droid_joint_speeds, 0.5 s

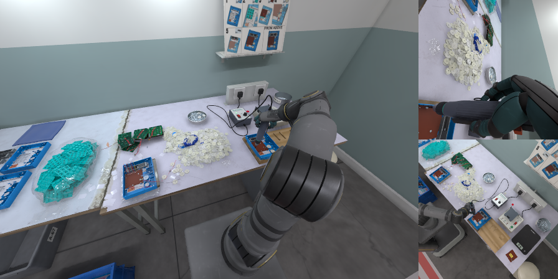R joints 76 -1 24 102 47 69 -124, 399 -231 185, 36 -28 -89, 64 77 2, 32, tips 13 14 105, 20 58 105, 6 59 105. Torso joints 339. Base. Head -17 45. Camera 17 134 573, 68 -21 -71, -29 -96 0

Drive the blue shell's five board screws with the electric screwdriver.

[0.00, 0.00, 0.00, 0.00, 0.00, 0.00, 0.00, 0.80, 0.000, 0.000, 0.000, 0.000, 0.000, 0.000, 0.000, 0.000, 0.000, 0.000, 0.000, 0.000, 0.000, 0.00, 0.00]
